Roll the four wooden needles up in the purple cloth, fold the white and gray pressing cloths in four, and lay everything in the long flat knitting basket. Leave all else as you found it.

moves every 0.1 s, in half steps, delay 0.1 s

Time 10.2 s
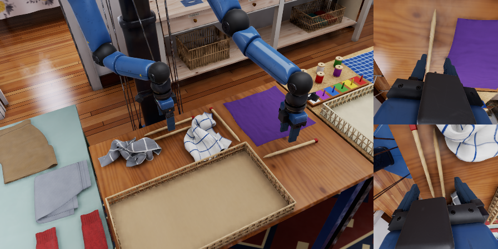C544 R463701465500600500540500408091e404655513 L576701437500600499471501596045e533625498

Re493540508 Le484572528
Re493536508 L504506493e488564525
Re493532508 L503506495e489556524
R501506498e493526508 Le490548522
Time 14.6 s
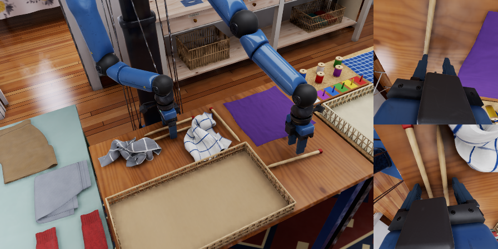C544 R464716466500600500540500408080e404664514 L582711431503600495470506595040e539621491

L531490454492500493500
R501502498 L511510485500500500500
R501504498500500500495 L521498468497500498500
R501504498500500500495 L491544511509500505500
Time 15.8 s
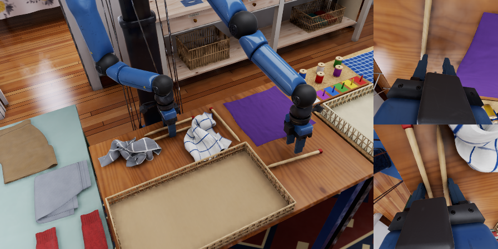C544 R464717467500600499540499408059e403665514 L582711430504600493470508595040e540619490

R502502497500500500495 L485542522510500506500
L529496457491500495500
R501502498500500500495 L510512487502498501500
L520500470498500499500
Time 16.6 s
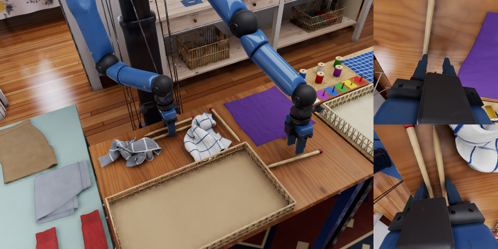C544 R464716467500600499540499408049e403664514 L582710431504600494469507595040e539621491

L489546515509500505500
L484542521509500508500
R502506497502500501495 L528496459491500495500
L510512487502500501500
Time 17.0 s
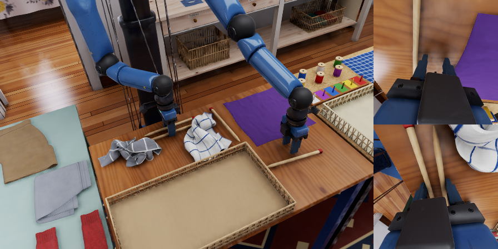C544 R464716467500600500540500408049e404664514 L583710429505600492470509595040e539621491

R499504497
R499504497500500500495
R501502498500500500496 L509510484
hold
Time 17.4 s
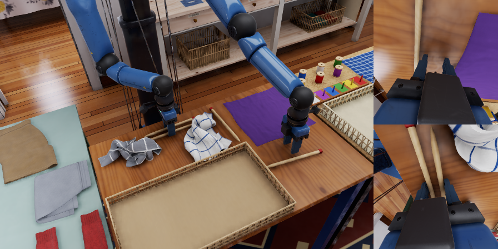C544 R464716466500600500540500408040e404664514 L580714434502600498469503595040e539623492

R501504498500500500495
hold
R502504497500500500495
hold
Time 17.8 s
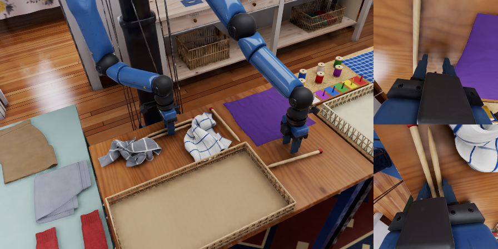C544 R464716466500600500540500408030e404664514 L579715434502600498469502595040e539623492

R501504498500500500495
hold
R501504498500500500495
hold
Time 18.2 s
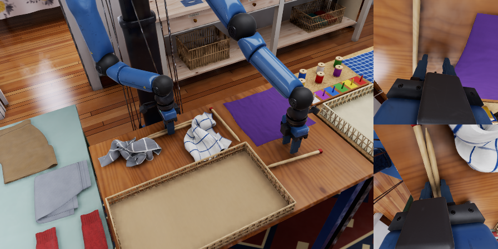C544 R464716466500600500540500408023e404664514 L579715434502600498469502595040e539623492

R501504498500500500495
hold
R501504498500500500495
hold
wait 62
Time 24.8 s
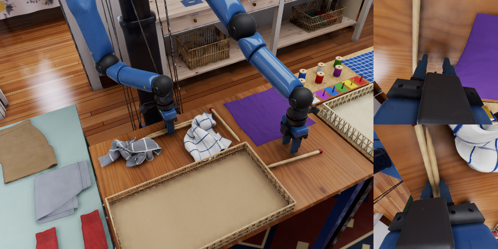C544 R464717467500600499539499408022e403665514 L579715434502600498469502595040e539623492

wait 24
R501486498498500499500 L549446427483500490500
R501470498495500497500 L516484472497500501500
R501462498492500498500 L488510514508502509500
R503460499492500498500 L492502507503502506500
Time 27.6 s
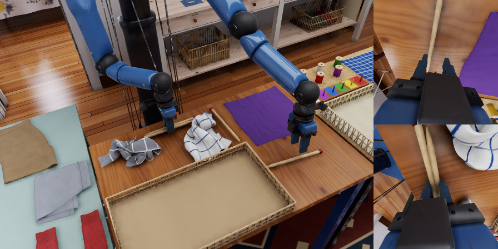C544 R464711467501600496540496408022e402665515 L580711433501600496470504595040e538626493

R503458499489500496500 L507472481496502500500
R502458501486500496500 L504476477496502500497
R502456504484500495500 L506476466494502499500
R502456504484500495500 L507478456495502497500
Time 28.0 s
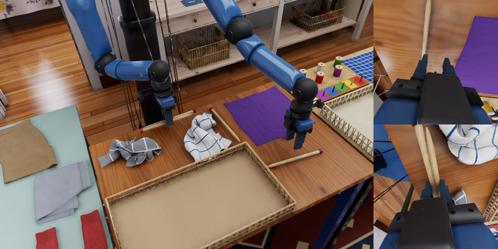C544 R465701467504599487539486409022e400665518 L580703430501600493471507595040e537629495

R501454505484500495500 L508480449495500497500
R502456508486500496500 L509482445494500499500
R503472506492500498500 L508492458
L509502477
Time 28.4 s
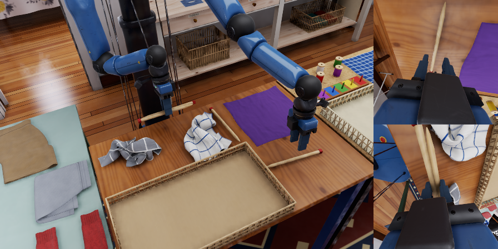C544 R465691469507597476539475411022e398665520 L581698421503599488472512595037e538620489

hold
hold
hold
hold
hold
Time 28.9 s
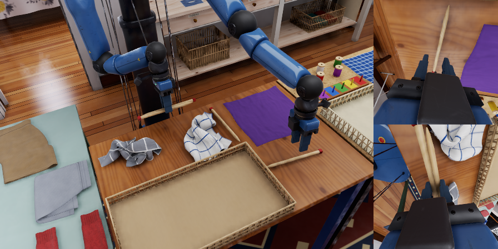C544 R465691469508597476539475411022e399665520 L581697421503599488472512595037e538620489

hold
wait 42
R500508496 L508514486e490540522
R500520496e488520509 L508526486e491554520
R501536498e488534509 L507542488e491570520
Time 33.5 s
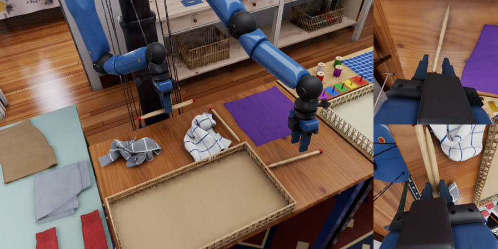C544 R465692469508597476539475411022e399667519 L581699421503599488472512595037e538622489

R501548498e487542511 L507554488e492574518
R501556498e485544510 L508562486e493570517
R501550498e487542511 L508556486e493572517
R501546498e488542509 L508550486e492574518
